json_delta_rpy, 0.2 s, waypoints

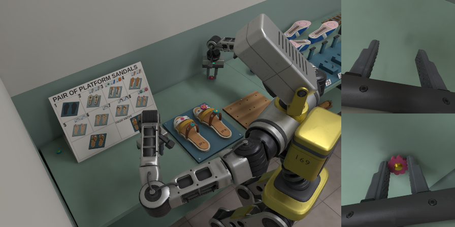R 577 -366 19, 0 0 -100, 79 61 0, 27. L 400 280 100, 0 0 -100, 18 98 0, 56. Base. Camera -152 787 1060, 48 -53 -70, -76 -65 -3

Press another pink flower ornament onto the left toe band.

{"right": {"position": {"x": -15.3, "y": 53.4, "z": 35.9}, "rotation": {"roll": 0.1, "pitch": -0.1, "yaw": 0.1}, "grip": 0.00}, "left": {"position": {"x": -0.1, "y": -0.3, "z": 0.0}, "rotation": {"roll": 0.1, "pitch": 0.3, "yaw": 0.0}}}
